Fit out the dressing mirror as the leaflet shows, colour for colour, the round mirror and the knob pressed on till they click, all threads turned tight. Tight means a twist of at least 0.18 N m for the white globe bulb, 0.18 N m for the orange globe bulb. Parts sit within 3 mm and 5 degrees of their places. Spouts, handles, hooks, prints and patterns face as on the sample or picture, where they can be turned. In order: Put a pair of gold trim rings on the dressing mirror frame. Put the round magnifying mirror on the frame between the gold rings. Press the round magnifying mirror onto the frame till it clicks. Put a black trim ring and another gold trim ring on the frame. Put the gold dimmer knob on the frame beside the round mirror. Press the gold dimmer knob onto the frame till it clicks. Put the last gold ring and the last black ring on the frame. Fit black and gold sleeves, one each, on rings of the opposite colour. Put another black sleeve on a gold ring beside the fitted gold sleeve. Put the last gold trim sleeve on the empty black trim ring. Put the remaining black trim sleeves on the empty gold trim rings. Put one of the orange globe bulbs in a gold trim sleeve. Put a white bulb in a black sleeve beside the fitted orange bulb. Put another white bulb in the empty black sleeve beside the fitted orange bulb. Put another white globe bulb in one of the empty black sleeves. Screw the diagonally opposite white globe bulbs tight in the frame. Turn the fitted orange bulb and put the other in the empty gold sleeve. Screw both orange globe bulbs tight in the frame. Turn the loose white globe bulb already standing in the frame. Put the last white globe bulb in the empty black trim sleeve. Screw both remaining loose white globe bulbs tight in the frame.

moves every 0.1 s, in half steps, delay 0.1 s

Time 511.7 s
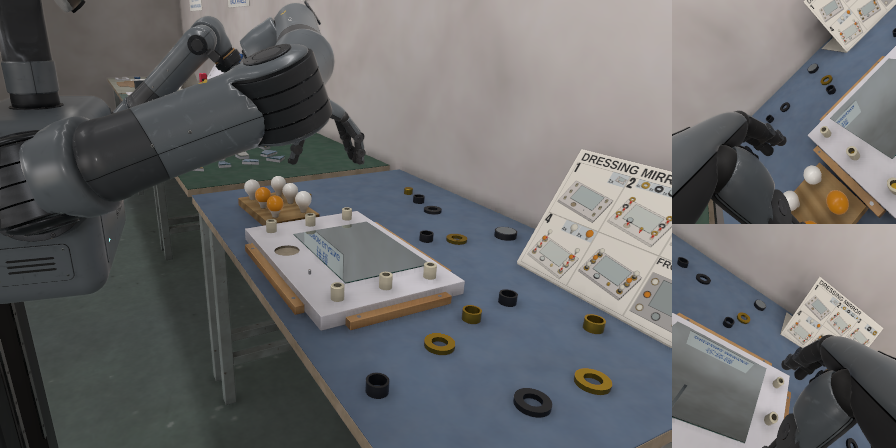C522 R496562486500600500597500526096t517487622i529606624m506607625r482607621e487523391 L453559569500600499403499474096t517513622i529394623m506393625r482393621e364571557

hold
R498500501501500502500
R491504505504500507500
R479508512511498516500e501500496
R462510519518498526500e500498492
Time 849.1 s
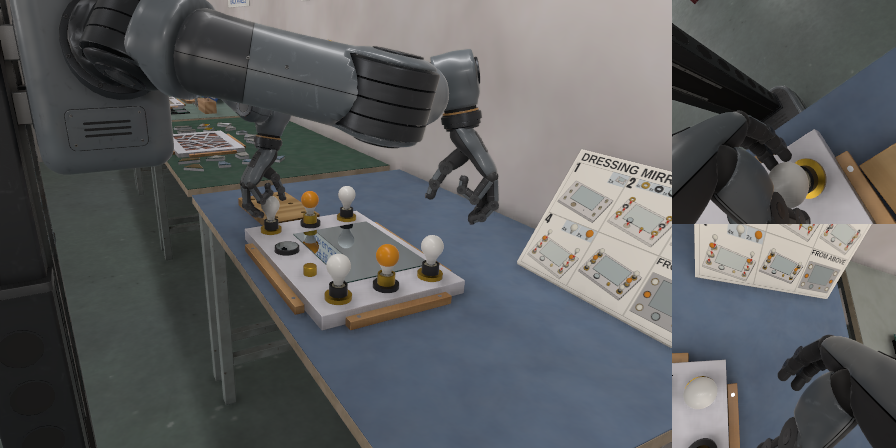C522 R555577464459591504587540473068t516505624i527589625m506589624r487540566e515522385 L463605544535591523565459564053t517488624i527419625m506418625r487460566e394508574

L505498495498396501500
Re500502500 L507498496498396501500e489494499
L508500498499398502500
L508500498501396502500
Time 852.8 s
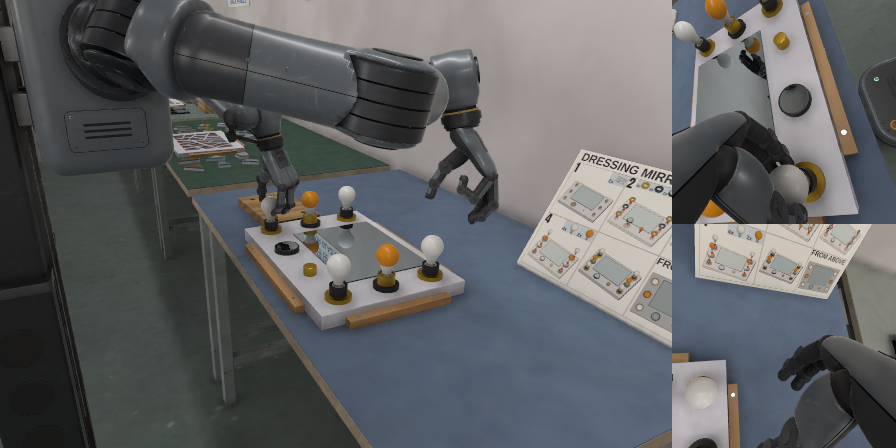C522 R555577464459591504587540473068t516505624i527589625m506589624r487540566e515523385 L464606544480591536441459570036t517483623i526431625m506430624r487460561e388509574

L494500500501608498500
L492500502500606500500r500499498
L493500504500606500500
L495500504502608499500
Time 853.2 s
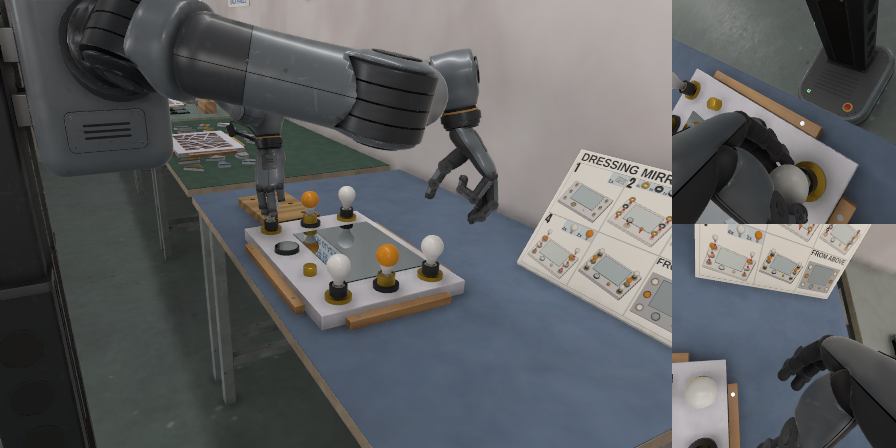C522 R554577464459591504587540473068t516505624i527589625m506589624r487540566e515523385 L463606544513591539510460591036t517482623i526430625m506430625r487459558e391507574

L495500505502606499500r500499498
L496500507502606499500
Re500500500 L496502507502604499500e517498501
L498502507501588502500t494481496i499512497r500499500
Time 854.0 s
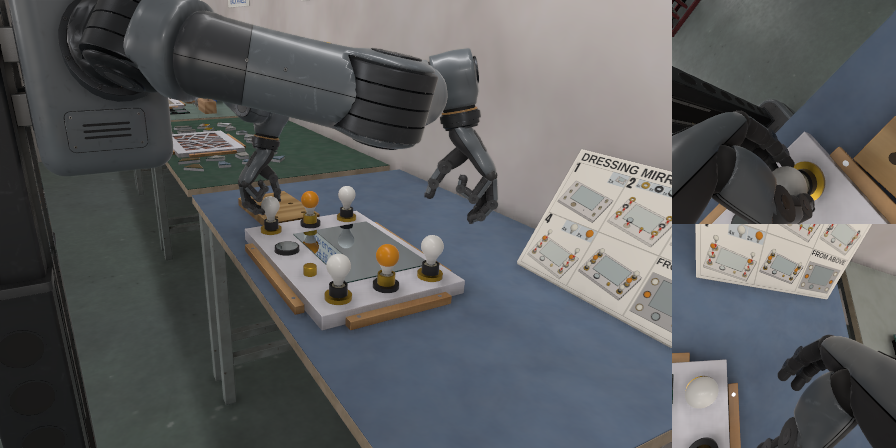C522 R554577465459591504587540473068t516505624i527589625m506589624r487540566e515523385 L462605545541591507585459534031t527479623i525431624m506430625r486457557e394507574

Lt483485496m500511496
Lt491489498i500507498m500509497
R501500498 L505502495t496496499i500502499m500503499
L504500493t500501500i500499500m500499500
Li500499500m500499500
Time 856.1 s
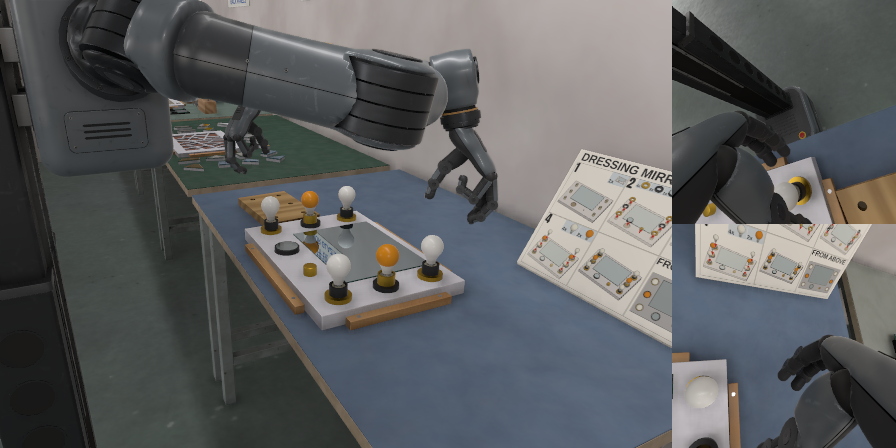C522 R554577465459591504587540473068t516505624i527589625m506589624r487540566e515523385 L451578557533591525560459569067t517495624i527412625m506411624r487460566e372488567

L497496503500496500500
hold
hold
hold
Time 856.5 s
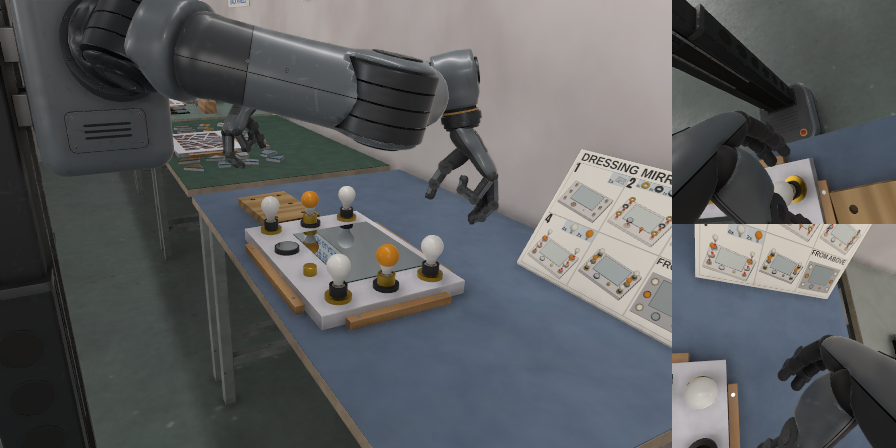C522 R555577464459591504587540473068t516505624i527589625m506589624r487540566e515523385 L450577558532591526558459571067t517495624i527412625m506411624r487460566e372487566

L500500500
hold
hold
hold
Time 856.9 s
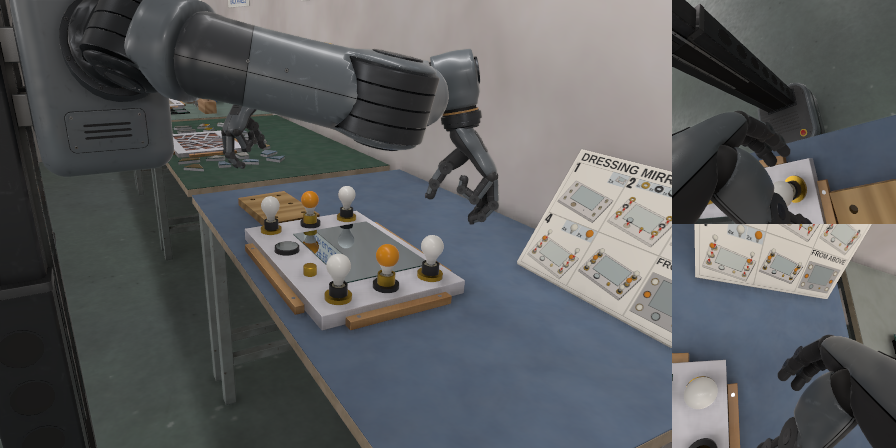C522 R555577464459591504587540473068t516505624i527589625m506589624r487540566e515523385 L450577558532591526558459571067t517495624i527412625m506411624r487460566e372487566

hold
hold
hold
hold
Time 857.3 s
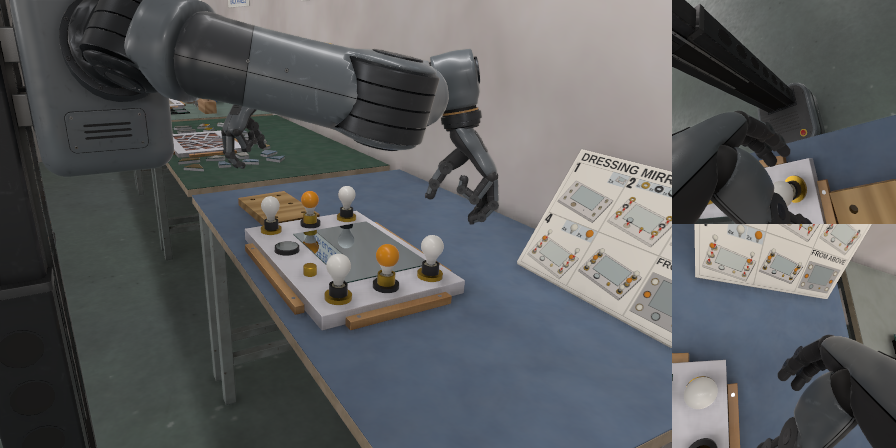C522 R555577464459591504587540473068t516505624i527589625m506589624r487540566e515523385 L450577558532591526558459571067t517495624i527412625m506411624r487460566e372487566

done
